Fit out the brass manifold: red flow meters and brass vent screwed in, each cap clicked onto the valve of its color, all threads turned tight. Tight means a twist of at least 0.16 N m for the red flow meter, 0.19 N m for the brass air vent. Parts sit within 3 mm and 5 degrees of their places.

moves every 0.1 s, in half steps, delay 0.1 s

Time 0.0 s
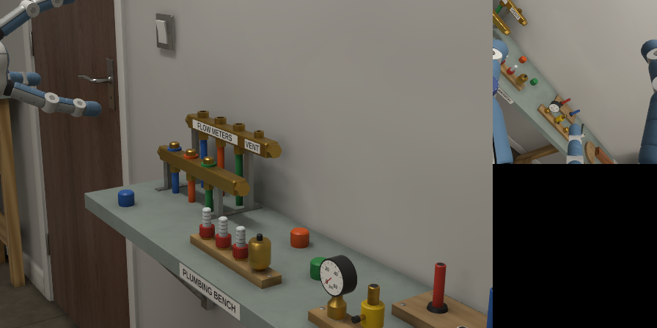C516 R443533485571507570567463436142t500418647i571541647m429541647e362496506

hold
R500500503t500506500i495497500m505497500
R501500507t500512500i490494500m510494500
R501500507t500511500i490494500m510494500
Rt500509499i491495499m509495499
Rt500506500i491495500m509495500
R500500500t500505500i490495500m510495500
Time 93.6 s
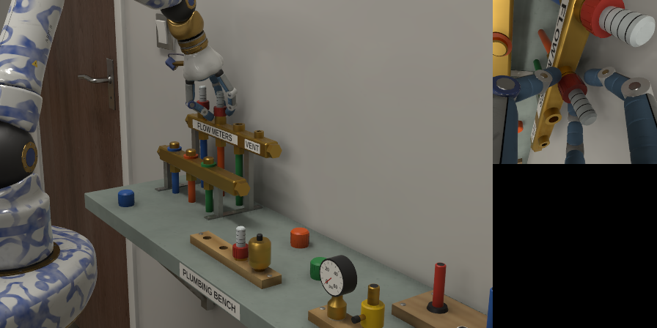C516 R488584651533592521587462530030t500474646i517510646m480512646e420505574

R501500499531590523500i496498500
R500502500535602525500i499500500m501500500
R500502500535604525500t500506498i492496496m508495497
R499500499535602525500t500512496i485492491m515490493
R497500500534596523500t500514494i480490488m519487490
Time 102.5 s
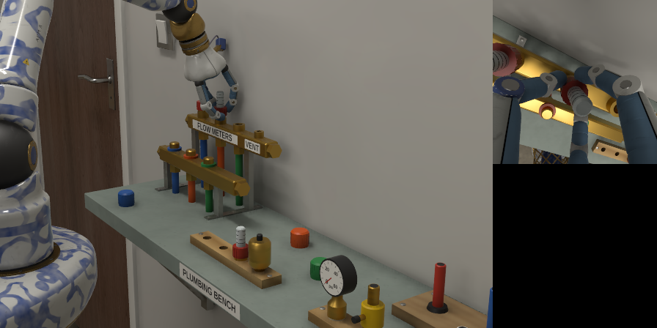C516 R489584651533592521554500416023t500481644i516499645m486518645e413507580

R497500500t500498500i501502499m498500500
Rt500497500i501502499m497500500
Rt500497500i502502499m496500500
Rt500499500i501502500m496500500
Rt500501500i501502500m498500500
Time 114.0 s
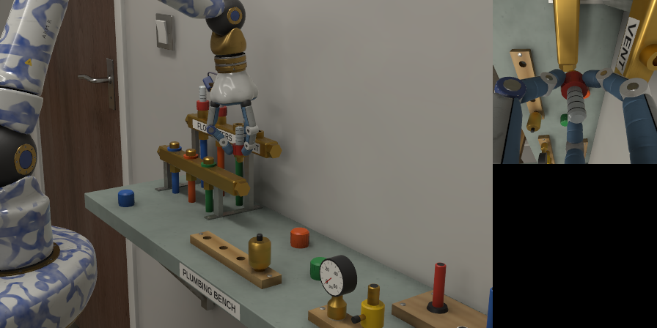C516 R499590603510600499599490511022t500480646i515509646m483510647e427500562

R498448599503464500500
R498448596503464500500
R498456590501462499500
R500468578501464499500
R500490558501470499500
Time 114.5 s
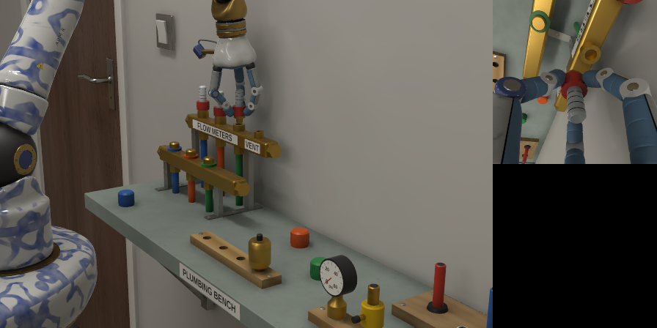C516 R498578629509599503590490543022t500480646i515509646m483510647e431506571

R499510534501480499500
R500512514503490500500
hold
hold
hold
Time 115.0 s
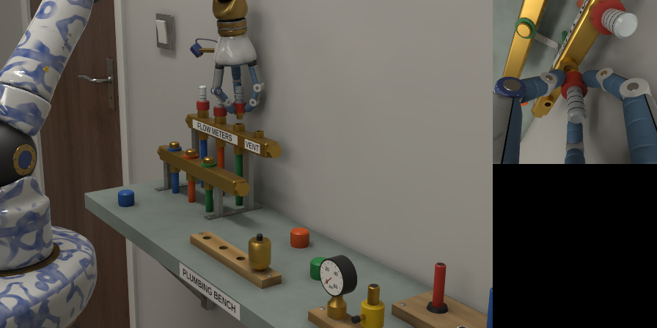C516 R499579635509599506584490554022t500480646i515509646m483510647e434510575

R500500500
R499504499499500499500
R499508499
R499510499499500499500t500509496i491495496m511492494
R499512499
R499512499
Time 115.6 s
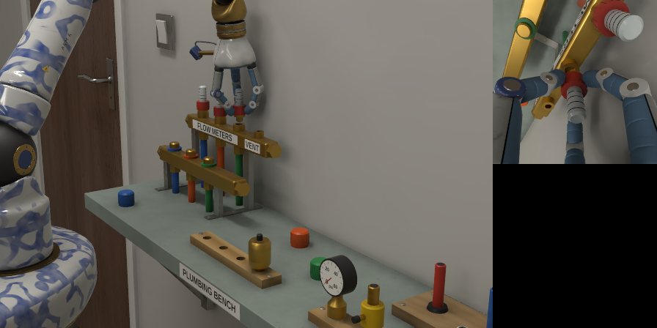C516 R498580635510599505584489554022t500480646i515509646m483510647e433510576

R499510499t500510496
R500510500
hold
Rm512492494
R501500501t500512495i489494495m514490493
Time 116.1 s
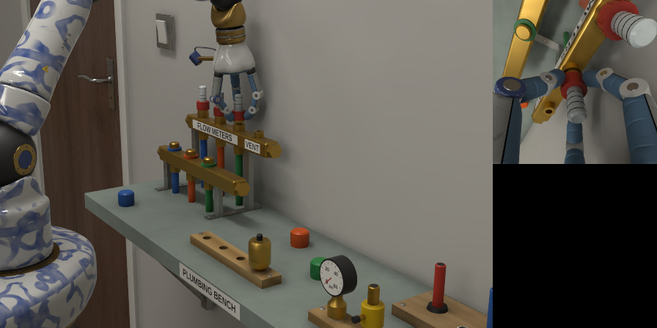C516 R498583635510599505584489554023t500480646i515509646m483509647e433510576

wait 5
R500500500506500492500t500514494i487493493m516489491
R499500499513500482500
R497500497517500478500m516490491
R497500500517500478500t500512495i489494495m514491493
R499502499516500479500t500510496i491494495m512491493
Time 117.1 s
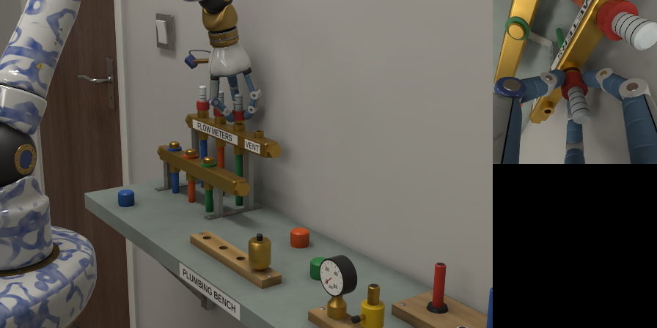C516 R498583634519597512582477553022t500480646i515509646m483510647e428505571

R500502500516504479500t500511496i489492494m514489492
R501502501516522490500t500511495i487491492m516488490
R504500501520544503500t500512495i486490491m517487489
R506502503524564513500i485490491
R506502503528578517500
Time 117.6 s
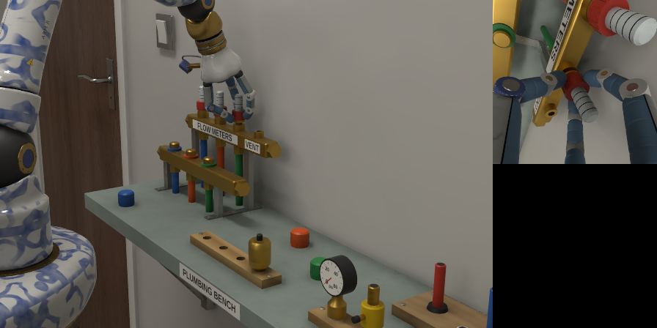C516 R498582634532592521586462535023t500481645i516510647m483511647e422501566

R506502503532584519500
R506502503532586519500
R506502503531588520500i483492490m514488492
R506502503531588520500
R506502503532586519500i482494490m512488494
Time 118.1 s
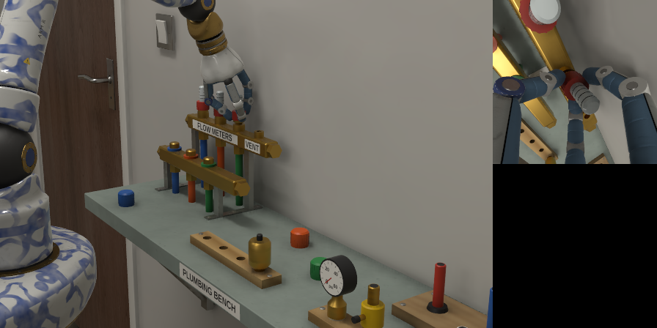C516 R498583634532593521588479458023t500480646i518508647m485510645e419502569

R504502504531580517500
R504502504520552512500
Ri481496490m510489495
R506502506504504499500m510488495
Ri481497491
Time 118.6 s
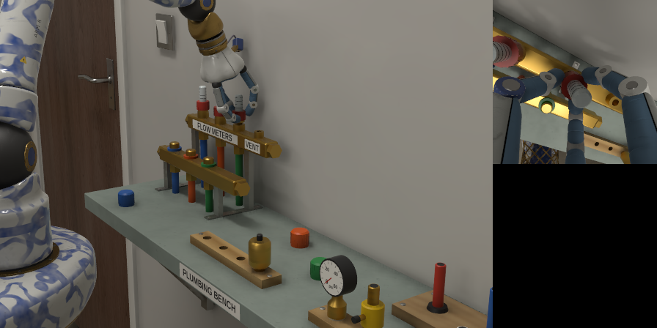C516 R498582634532593520555499416023t500479647i518507647m486510644e417503571

Rt500515493m510488496
Rt500511495i487496493m508492497
R503500506501498499500t500504498i495499498m503497499
R501500507500494497500t500499500i501500500m501500500
R500500506496484496500t500499500i501500500m499500500
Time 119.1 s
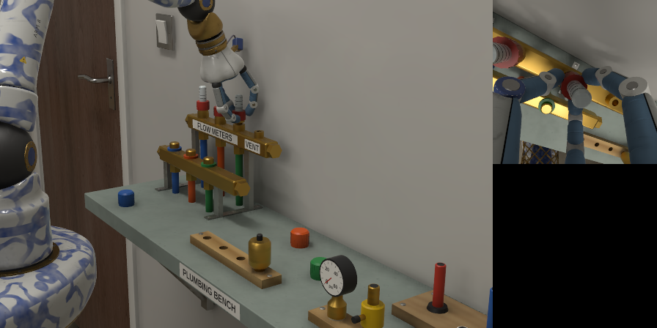C516 R498582634533592520555499417023t500479647i517508647m484510644e417503571

R501500504490468493500t500498500i502500500m499500500
R501500504480440486500t500497500i502500500m499500500
R501500501472418480500t500496500i505503500m497502501
R501500501469406477500i505504500m496504502
R501500501466402477500i503504500m495504502
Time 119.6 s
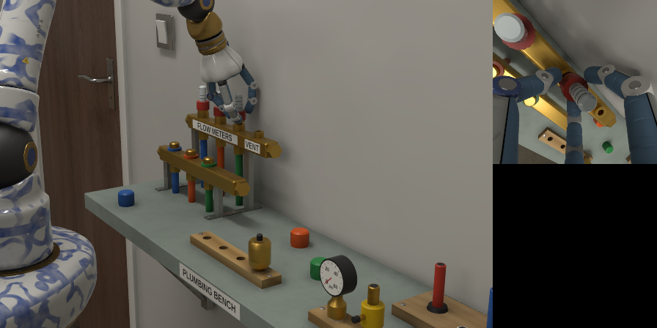C516 R498582634533592521583483446031t500475647i521509647m480511645e418502569

R500498500466404477500m497502501
R500498500466404477500m499500501
R500500500466404477500
R500498500465404475500
R500498500465404475500
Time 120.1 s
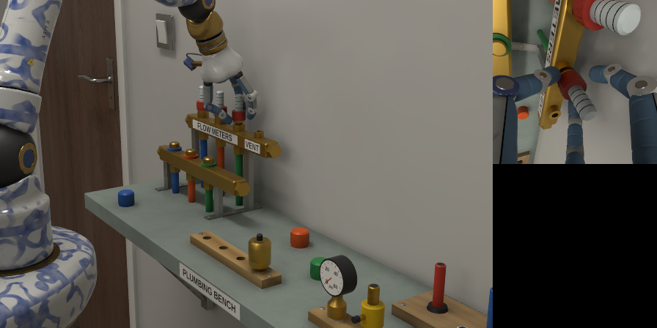C516 R498582635533592522585461537038t500473647i524513647m476514647e422501565

R500498500466404477500
R500500500466404477500
R500500500466404477500
R500500500466406477500
R500500500465404475500
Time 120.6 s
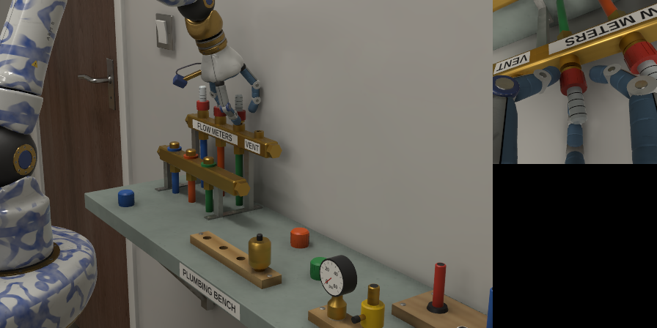C516 R498582634533592522505476597038t500473647i524513647m477513647e426500562

R500500500465404475500
R500500500466404477500
R500498500466404477500
R500498500465404475500
R500500500465404475500
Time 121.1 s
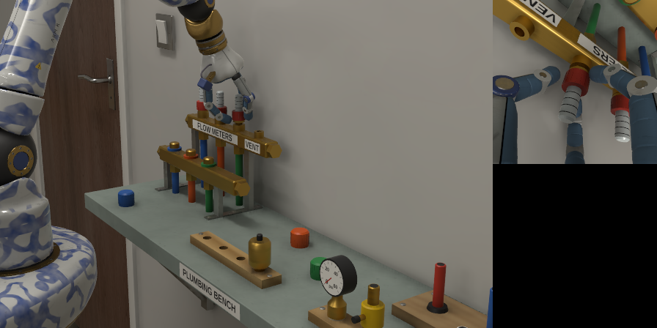C516 R498582635533592522425511566038t500473647i524513647m477513647e429500559

R499500499466406477500
R499500499466406477500
R500500500465404475500
R500500500465404475500
R500500500465404478500
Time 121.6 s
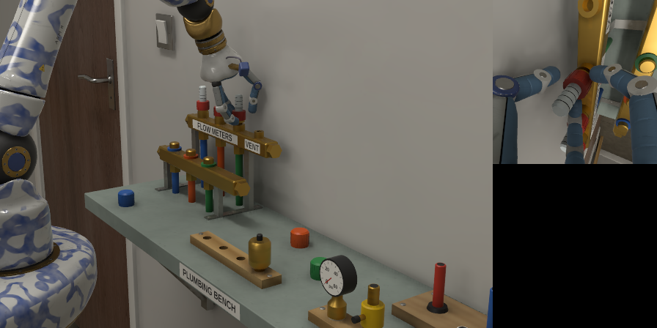C516 R498582634533592521408536488038t500473647i524513647m477513647e432500558

R500500500465406478500e506500497
R500500500468412478500
R499500501480442486500e512502489
hold
hold
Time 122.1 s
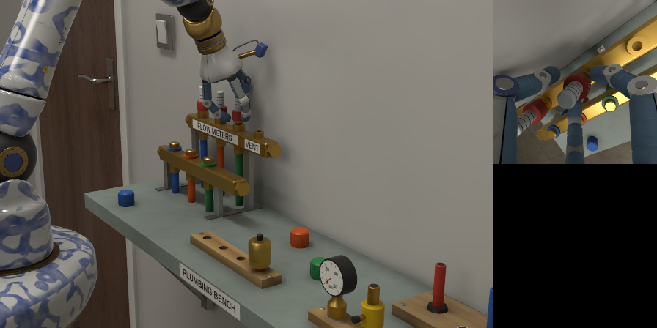C516 R498582635533592521452536420038t500473647i524513647m477513647e434500556

R500498500500500500500
hold
hold
R500504500500502500500t500502500i497499500m503498500
R500506500501504501500t500505500i494497500m505497500
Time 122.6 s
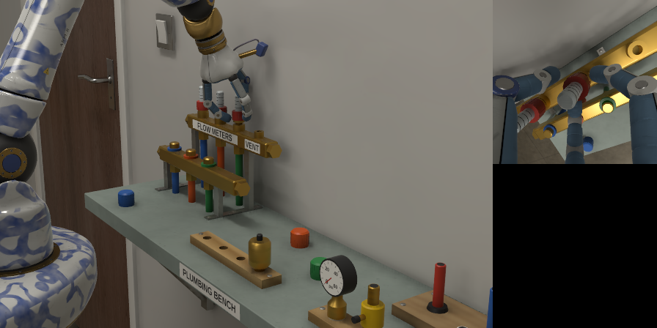C516 R498582634533592521453535419038t500473647i524513647m477513647e435500555

R500504500503506503500t500505500
R500500500504510501500t500505500i494497500m505497500
R500500500507522504500t500505500i494497499m501500499
R500500500514536509500t500505500i499499499
R500500500524564516500t500501500i496499499m503498499
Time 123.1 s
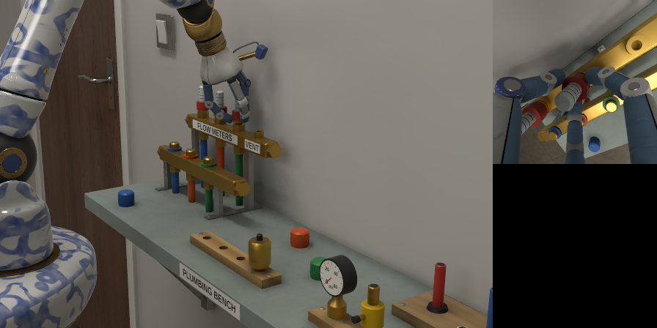C516 R498583634533592521445537425027t500480647i518510648m480512648e434500556

R500500500532588522500t500505497i489496495m509493496
R499500501535600525500t500509495i483493492m515490493
R499500501536602526500t500513494i479492490m518488491
R500500503536602526500m517489491
R500500503538604525500t500512494i479496491m516489491
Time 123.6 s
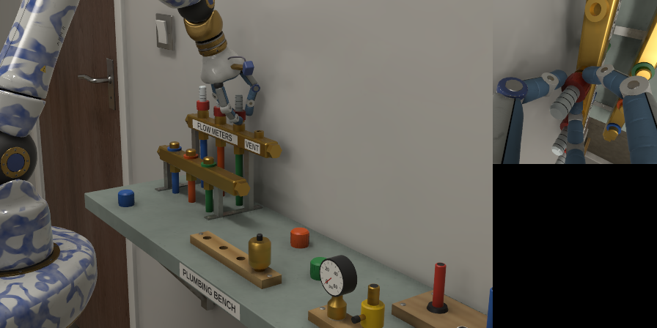C516 R498583634533592521405532506023t500482646i519506646m483511647e431500558

R499500504538604525500i478498491m515487490
R500500506538602525500i478500492
R500500506539604526500
R501500507539604523500i477501492m516486490
R501500507539604523500
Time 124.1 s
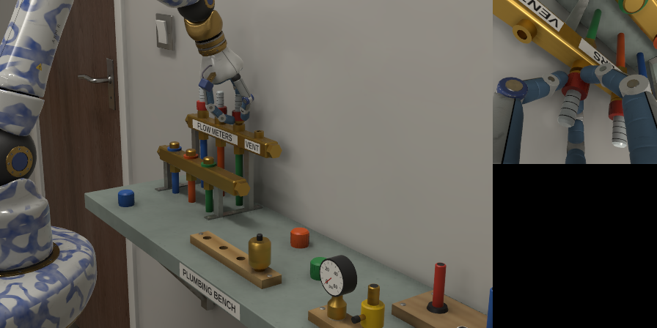C516 R498583633532593520443502582022t500483645i519505645m483512647e429500560

R503500509539602523500t500510496i476502492m516485489
R504502507541602525500
R506502509541604525500
R506502509539604523500t500508498i477500490
R507504507539604523500
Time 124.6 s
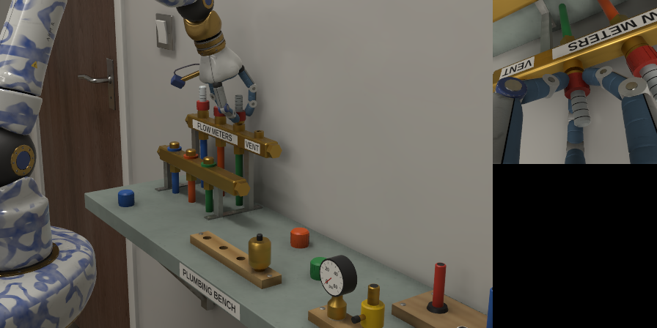C516 R497583633532593520535469588022t500484644i517509647m481511648e426500563

R508504506539604523500
R510506504539602523500i482494490m520490489
R508506503539604523500
R507506502538604525500
R507506502538604525500
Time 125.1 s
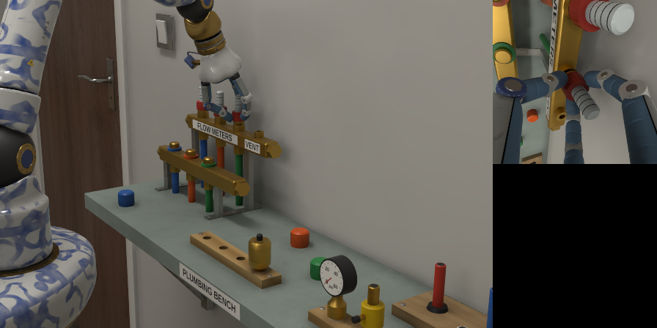C516 R497582634532592521593465509022t500482645i516511648m481509646e422501566

R507506502538604525500i479494489m518491492e480506519
R506508503538604525500t500511495m516492493
R506508503535596522500
R504508504524560513500t500512494m514492495
R504506504511524503500
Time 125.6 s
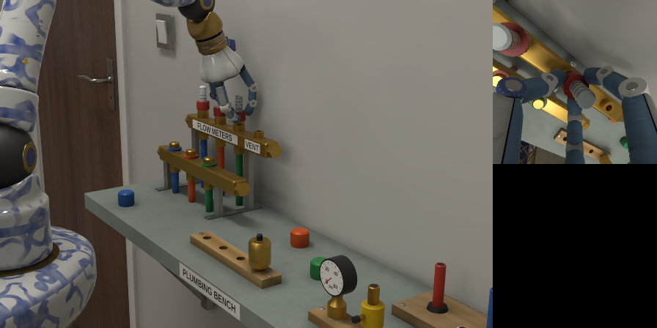C516 R498582634532593520563495422023t500481646i518509648m484509643e418502570

hold
hold
R504506504501496499500t500510496i484494492m510494497
R504504504500492497500t500503499i494499498m504498499
R504502504496482496500t500499500i501500500m500500501
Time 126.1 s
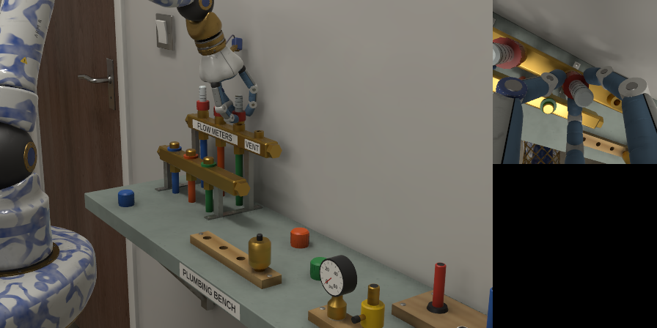C516 R498582634533592520555499417023t500481647i518509648m483509644e417502570

R504502504492466491500t500499500i501501500m499501500
R504502501482440484500t500498500i502501500
R504502501471416478500t500498500i502501500m499502500
R501502501466404477500t500494500i505503500m497504501
R501500501466402477500i505503499m494505502
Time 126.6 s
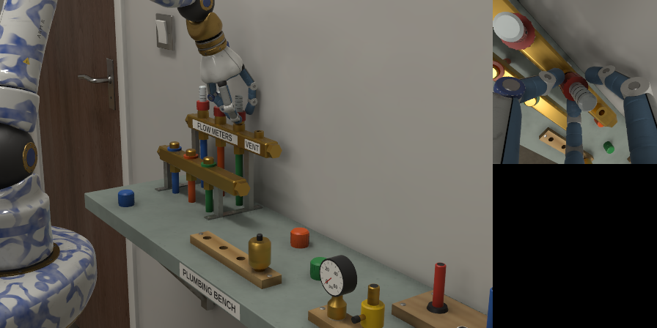C516 R498583634533592521583483446029t500478647i520510648m480510644e419502568

R500498500466402477500i503503499m494504502
R500500500466404477500m497502501
R500500500466404477500m500499501
R500498500466404477500i499500500m502499501
R500498500466404477500
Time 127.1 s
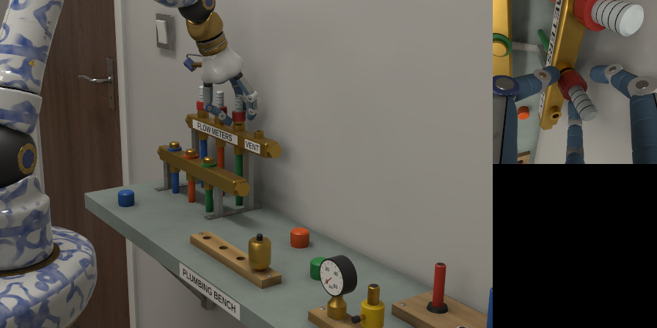C516 R498583634533592521585462537040t500473647i524514647m475515646e423501565

R500500500466404477500m501499500
R500500500466404477500
R500500500466404477500
R500500500465404475500
R500500500466404477500
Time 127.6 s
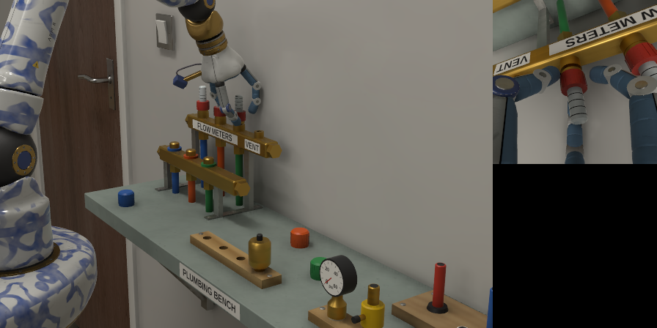C516 R498583634532592521505476597038t500473647i523514647m477513647e427500562

R499500501466404477500
R500500500466406477500m500501500
R500498500466406477500
R500498500466404477500
R500500500465404475500
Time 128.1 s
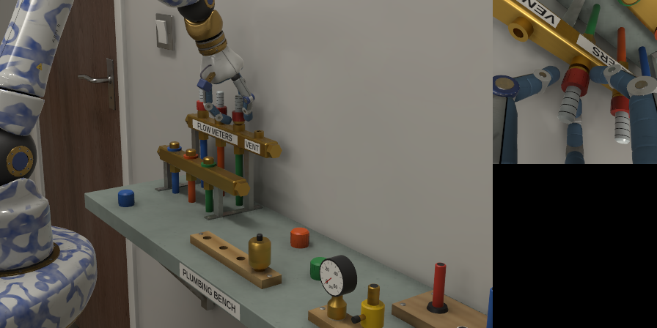C516 R498583635533592521432507573038t500473647i523514647m477513647e429500560

R499500499465404475500
R500500500466404477500
R500500500466404477500
R500500500466404477500
R500500500466404477500
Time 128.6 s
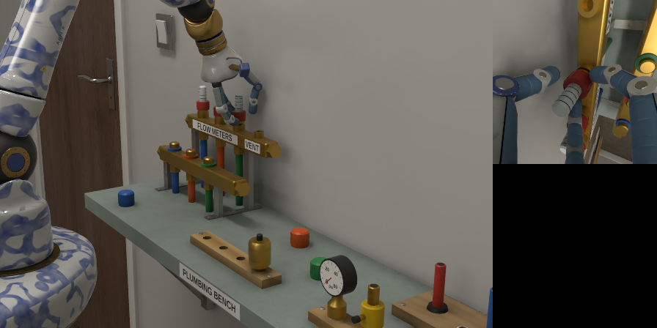C516 R498583635533592521407536488038t500473647i523514647m477513647e432500557

R501500499465404475500
R500500500468410478500
R500500500479444487500
R500500500493480496500
hold
